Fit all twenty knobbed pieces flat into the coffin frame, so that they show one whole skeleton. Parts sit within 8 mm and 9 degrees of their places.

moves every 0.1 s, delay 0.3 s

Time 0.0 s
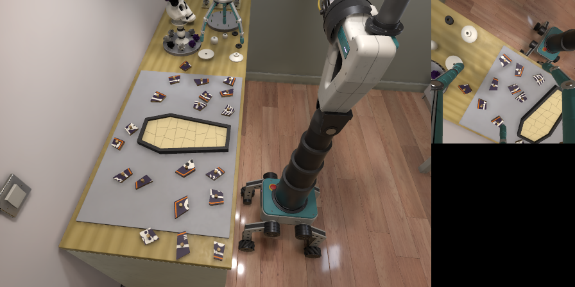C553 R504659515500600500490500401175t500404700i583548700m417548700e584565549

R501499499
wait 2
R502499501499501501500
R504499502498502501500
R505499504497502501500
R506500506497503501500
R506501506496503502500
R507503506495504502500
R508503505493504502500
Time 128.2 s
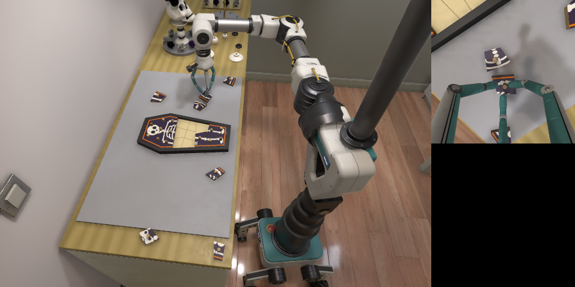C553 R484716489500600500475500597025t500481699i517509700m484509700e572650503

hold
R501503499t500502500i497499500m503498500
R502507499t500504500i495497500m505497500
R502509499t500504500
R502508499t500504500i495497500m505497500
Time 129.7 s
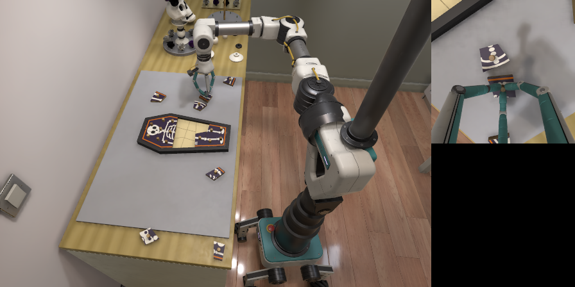C553 R485721489500600500475500597007t500489698i509505699m492504699e573650503

R494473486500522500500m520488491
R490477479500533500500t500513495i480489491m519489491
R487485472500545500500
R485491467500554500500i480488490m520488490
R483496464500559500500t500515494i478487489m522487489
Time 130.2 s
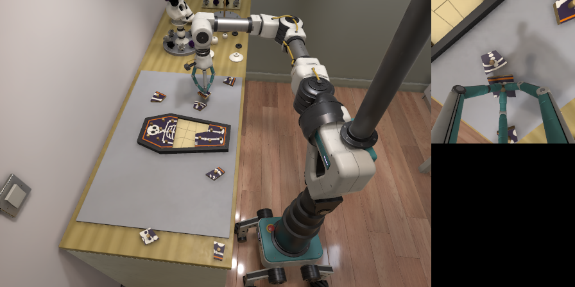C553 R482712485500600500497500600006t500490698i508505699m492504699e570649503

R482498463500562500500t500517493i475485487m525485487
R482499463500562500500t500520491i472483485m528484485
R482499464500563500500t500522491i470482484m530482484
R482499464500562501500t500522491i469482483m530482483e471499494
R482498464500563501500t500523490i467481482m532481482e471497493
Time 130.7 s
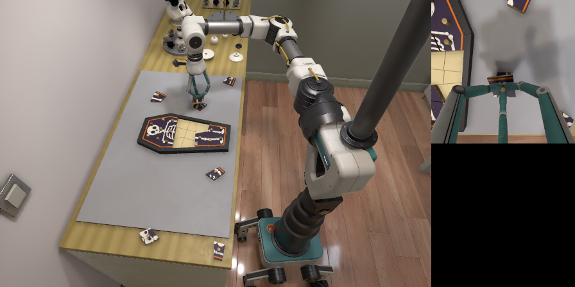C553 R476710473500600500566500575006t500490698i508504699m493504699e560649502

R482498463500562501500e471496492
R482498463499562500500i468481482
R482499464499560500500
R484499467499557500500
R487503472500548500500i467480481m533480481
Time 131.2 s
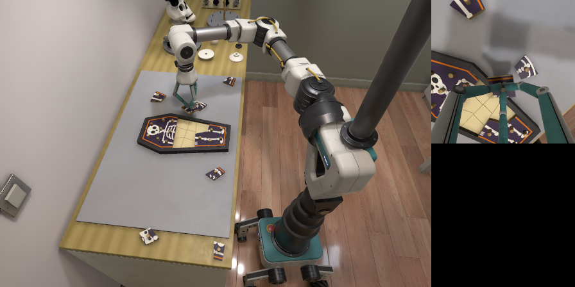C553 R467710457500600500600500493005t500491697i508505699m493504699e547648499

R490508478500537500500
R494511486500524500500
R498511492500513500500
hold
R501503498500502501500
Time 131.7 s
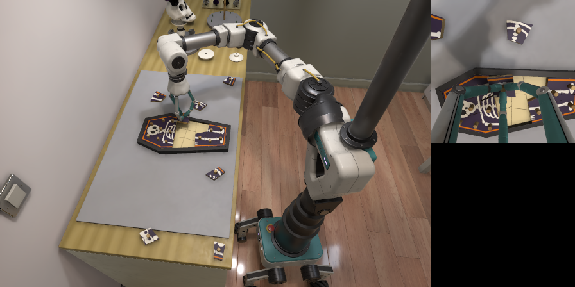C553 R461712445500600500570500428005t500491697i508504698m493504698e535648494

R501500499
hold
hold
R501500499500501500500
R501501499500502500500
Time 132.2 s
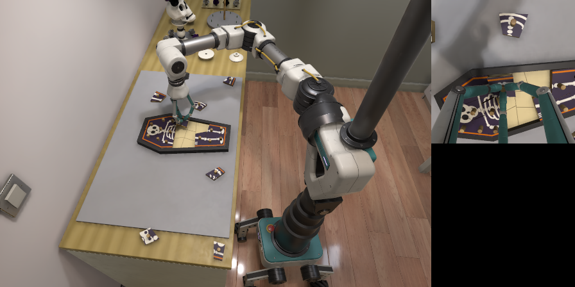C553 R460714444500600500564500423005t500491697i508504698m493504698e534649494

R501504499
R501505499
R501506500
R501505500
R500504501
R500502501
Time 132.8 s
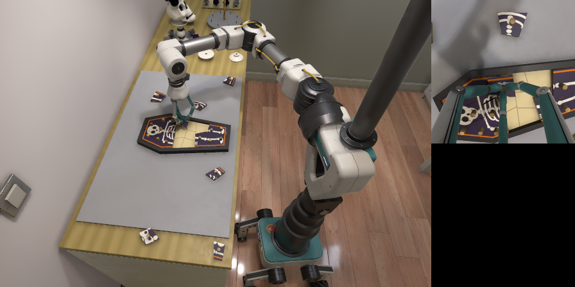C553 R460716444500600500562500422005t500491697i508504698m493504698e534649494

hold
hold
R501499500
hold
hold
